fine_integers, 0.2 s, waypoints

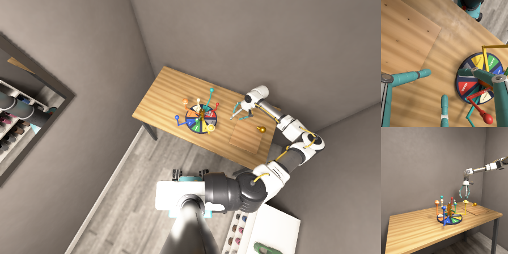R 535 -328 943, -6 25 -97, 42 88 20, 65, tips 0 -39 199, 33 19 200, -33 19 200. Base. Camera 32 -10 2027, 36 1 -93, 1 -100 -1
53459,-32843,94291,-6419,-29374,-3509,6457,0,-3896,19925,3322,1941,19954,-3336,1947,19986,0,0,0

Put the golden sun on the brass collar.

51576,-40564,92444,-10686,-27837,-5230,6482,0,-3900,19921,3344,1985,19960,-3313,1965,19993,8,-3,-2
